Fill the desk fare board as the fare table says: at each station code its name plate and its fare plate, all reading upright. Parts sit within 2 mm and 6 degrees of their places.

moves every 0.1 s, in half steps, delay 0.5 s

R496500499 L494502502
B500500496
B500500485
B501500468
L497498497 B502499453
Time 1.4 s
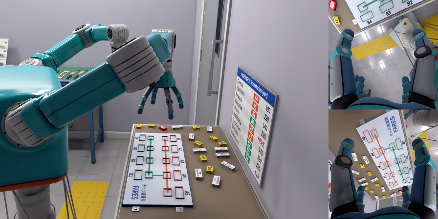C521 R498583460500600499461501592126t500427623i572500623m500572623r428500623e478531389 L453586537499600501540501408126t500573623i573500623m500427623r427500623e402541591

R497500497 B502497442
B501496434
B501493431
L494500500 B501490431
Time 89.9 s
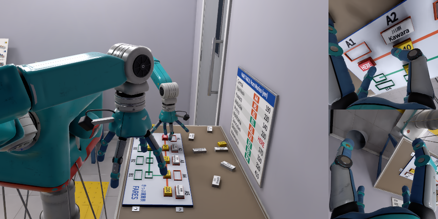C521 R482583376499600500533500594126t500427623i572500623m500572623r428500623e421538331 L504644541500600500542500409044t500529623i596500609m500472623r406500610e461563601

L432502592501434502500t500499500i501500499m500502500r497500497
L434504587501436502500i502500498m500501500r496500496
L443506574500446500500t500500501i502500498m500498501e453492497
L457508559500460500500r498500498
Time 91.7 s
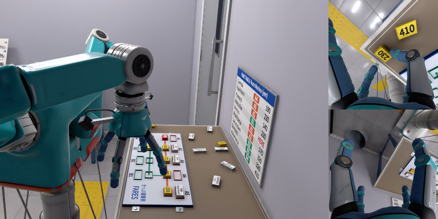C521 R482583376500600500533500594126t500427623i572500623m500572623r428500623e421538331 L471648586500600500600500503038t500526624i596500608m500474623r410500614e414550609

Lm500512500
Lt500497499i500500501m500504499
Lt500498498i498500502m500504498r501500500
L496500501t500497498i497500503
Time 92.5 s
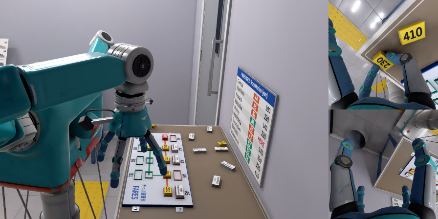C521 R482583376500600500533500594126t500427623i572500623m500572623r428500623e421538331 L471653586500600500600500504022t500517624i596500608m500482624r404500609e418551610

L502462493502508499500
L514462477500520500500
L528470460500538500500i501500499
L544484439500558500500
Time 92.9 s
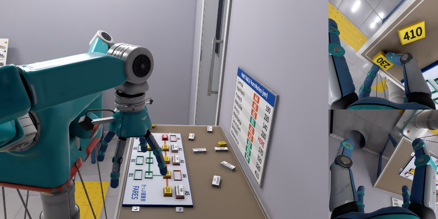C521 R482583376500600500533500594126t500427623i572500623m500572623r428500623e421538331 L471652586500600500600500504021t500515624i592500612m500481624r408500612e416550610

L554494423500570500500
L557498412500578500500i499500500
L558498407500582500500
L555498404500582500500e642538472
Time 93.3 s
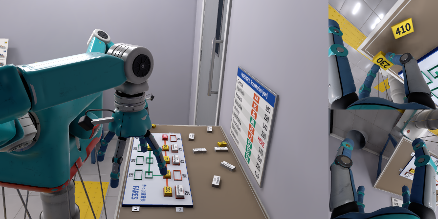C521 R482583376500600500533500594126t500427623i572500623m500572623r428500623e421538331 L474645582500600500600500493021t500515624i591500613m500482624r407500612e417550609

L550498401500582500500e640534458
L542498397500584500500e631532450
L533500394500582500500
L526498392499582498500
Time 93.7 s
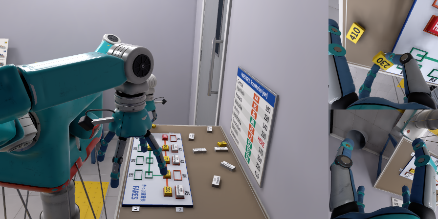C521 R482583376500600500533500594126t500427623i572500623m500572623r428500623e421538331 L486644565500600500582500442021t500515624i591500613m500482624r407500612e437557610

L517498390499582498500
L508498387500582500500
L498498388500582500500
L489498386500584500500e581522402
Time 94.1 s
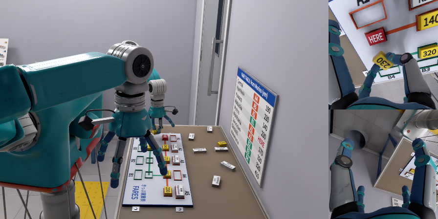C521 R482583376500600500533500594126t500427623i572500623m500572623r428500623e421538331 L496644544500600500532500405021t500515624i590500613m500482624r407500612e461563601

L480498387499584498500e571516397
L473500389499582498500e562516394
L469500390500582500500
L466502393500582500500
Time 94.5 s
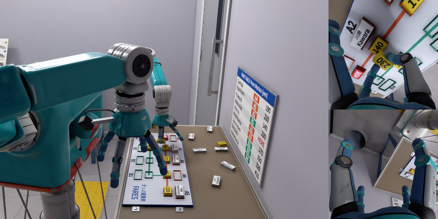C521 R482583376500600500533500594126t500427623i572500623m500572623r428500623e421538331 L500644520500600500471500404021t500515624i590500613m500482624r407500612e481567585

L463504398500578500500
L466506416500566500500
L474506435500550500500
L482506462500530500500
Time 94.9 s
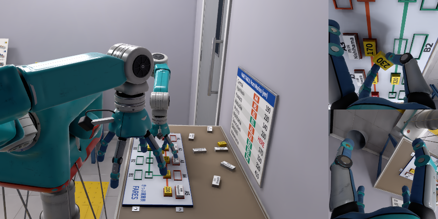C521 R482583376500600500533500594126t500427623i572500623m500572623r428500623e421538331 L496644496501600500421500439021t500515624i590500613m500482624r407500612e493569563

L490504482498514501500
L494500495498506501500
L496498499
L496498499
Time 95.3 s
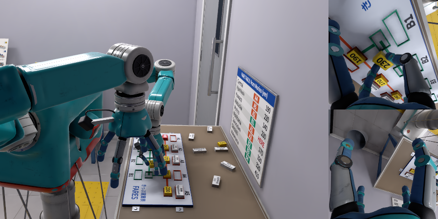C521 R482583376500600500533500594126t500427623i572500623m500572623r428500623e421538331 L489645476500600500401500489021t500515624i590500613m500482624r407500612e498572544

hold
hold
hold
hold
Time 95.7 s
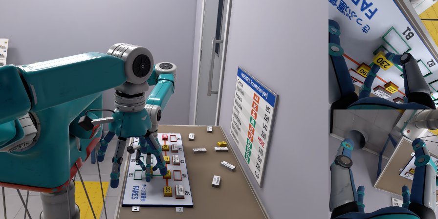C521 R482583376500600500533500594126t500427623i572500623m500572623r428500623e421538331 L488646472500600499400500500021t500515624i590500613m500482624r407500612e498573542

hold
L496500501
hold
hold
L496498501
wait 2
L494504502
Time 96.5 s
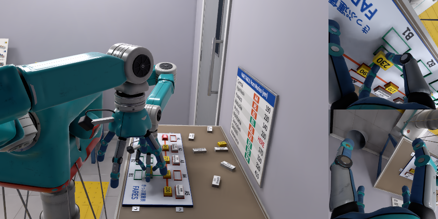C521 R482583376500600500533500594126t500427623i572500623m500572623r428500623e421538331 L488647472500600499400500499021t500515624i590500613m500482624r407500612e498573542

L494512502
L496516501
L496514501
L496510499
L496508499
hold
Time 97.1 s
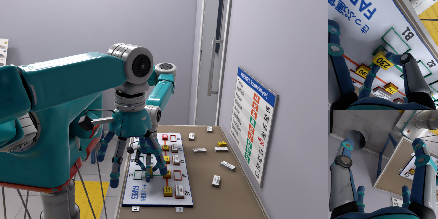C521 R482583376500600500533500594126t500427623i572500623m500572623r428500623e421538331 L488648472500600499400500499021t500515624i590500613m500482624r407500612e499574542

L496502501502498499500t500498499i500500501m500505498
Lt500499500m500502500
Lt500501500i499500500m500499500
L496502501500500500500t500502500i501500498m500498500
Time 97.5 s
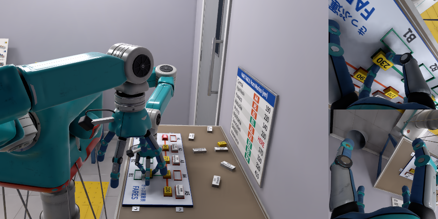C521 R482583376500600500533500594126t500427623i572500623m500572623r428500623e421538331 L488651472500600499400500499020t500515624i590500613m500482624r407500612e499576541

Lt500503500i500500499m500497500
Lt500504500i501500499m500495500
Lt500506500i504500497r498500499
Lt500505499i505500496m500498499r498500498
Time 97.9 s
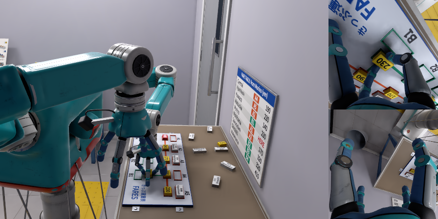C521 R482583376500600500533500594126t500427623i572500623m500572623r428500623e421538331 L488651472500600500400500499022t500516624i591500613m500481624r407500612e499576541

Lr497500498
Lr497500497
Lt500503501i503500497
L496492501t500503501
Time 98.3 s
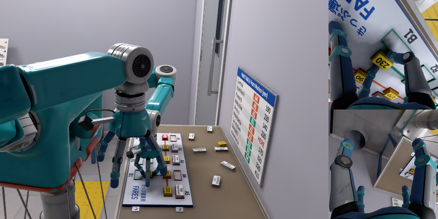C521 R482583376500600500533500594126t500427623i572500623m500572623r428500623e421538331 L488651472500600500400500499030t500520624i588500615m500477624r407500611e499576541

L496486501i504500497
L499478502t500501500i503500497
L504472507t500504500m500495500
L518472520t500512500i503500497m500487500
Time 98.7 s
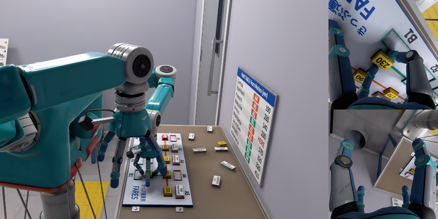C521 R482583376500600500533500594126t500427623i572500623m500572623r428500623e421538331 L488651472500600500400500499032t500522622i591500613m500477623r405500609e499576541

L534478536500498500500t500518500m500482500
L554488553500494500500t500514500m500485500
L566496568500494500500
L575498576500494500500e485496561
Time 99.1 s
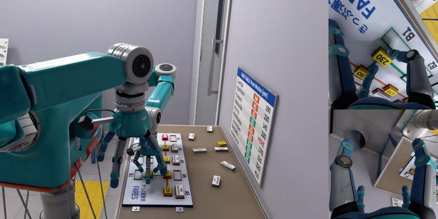C521 R482583376500600500533500594126t500427623i572500623m500572623r428500623e421538331 L488647473500600500400500499036t500525623i591500613m500476623r404500608e498573542

L578498577500494500500e484500551
L579496576500494500500
L579498576499494498500
L578500577501494498500
